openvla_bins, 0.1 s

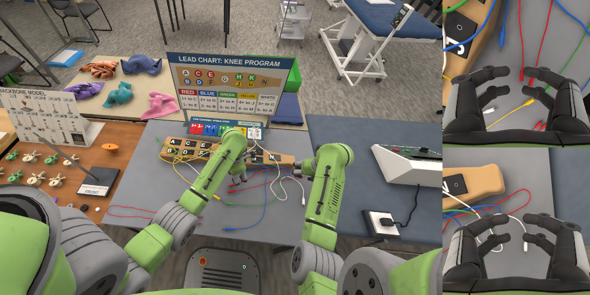R 363 116 769, 8 35 93, 96 23 -17, 19, tips 18 -18 131, 18 18 131, -18 18 130, -18 -18 131. L 66 128 795, 9 59 80, 36 73 -58, 19, tips 18 17 131, 18 -17 130, -18 -18 130, -18 18 131. Base. Camera 1540, 0 -58 -82

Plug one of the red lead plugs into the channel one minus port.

128 128 128 128 128 128 38 128 128 128 128 128 128 128 128 128 128 128 128 132 134 131 129 126 133 38 128 128 128 128 128 128 128 128 128 128 128 128 128 128 128
